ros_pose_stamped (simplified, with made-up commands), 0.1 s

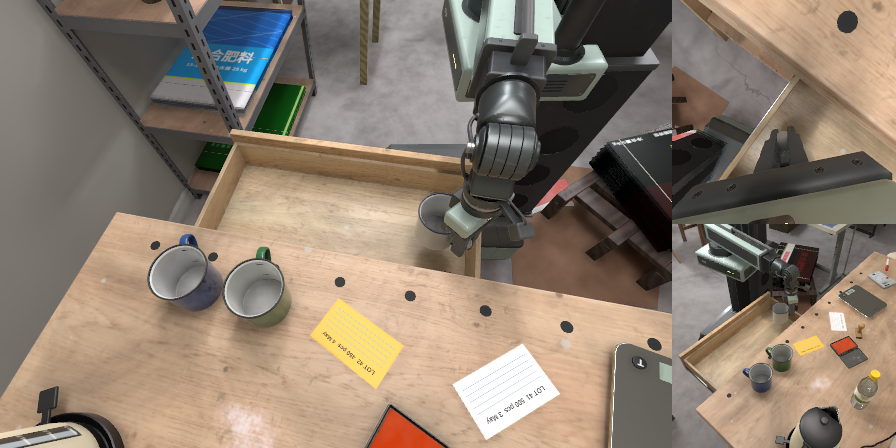R 161 552 106, -5 6 -100, 77 64 0, 14. Camera 352 841 710, 8 -48 -87, -100 -6 -7
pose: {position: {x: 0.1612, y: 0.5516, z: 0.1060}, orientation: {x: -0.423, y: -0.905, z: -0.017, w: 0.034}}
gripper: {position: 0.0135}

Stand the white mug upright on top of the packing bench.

pose: {position: {x: 0.1612, y: 0.5517, z: 0.1339}, orientation: {x: -0.423, y: -0.905, z: -0.017, w: 0.034}}
gripper: {position: 0.0004}
